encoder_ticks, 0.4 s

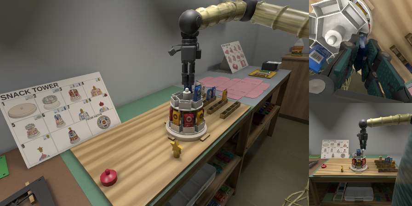R joints 118 51 66 109 -74 -83 -119, 704 -242 1021, 0 0 -100, -14 -99 0, 15. Torso joints 601. Base. Camera 734 480 1246, 16 -89 -42, -99 -15 -5
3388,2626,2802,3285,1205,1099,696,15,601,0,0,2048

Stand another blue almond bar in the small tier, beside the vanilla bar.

3379,2628,2790,3292,1192,1118,699,8,601,0,0,2048
